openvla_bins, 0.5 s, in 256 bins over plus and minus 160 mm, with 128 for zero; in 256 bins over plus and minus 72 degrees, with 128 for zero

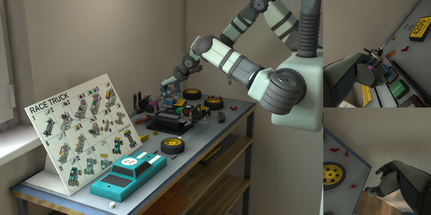R 318 -120 2118, 3 94 34, 66 -27 70, 31, tips 13 9 104, 12 69 105, 5 36 62, -9 34 55. L 37 -35 1973, 1 94 34, 86 16 -48, 29, tips 14 -18 104, 20 -59 105, 6 -59 105, -9 -35 48. Base. Camera 772, -1 -94 -35

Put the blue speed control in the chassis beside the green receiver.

127 128 127 128 128 128 97 128 128 128 128 128 128 128 128 128 128 128 128 129 142 134 128 128 128 44 127 128 128 128 128 128 128 128 129 128 128 128 128 128 128
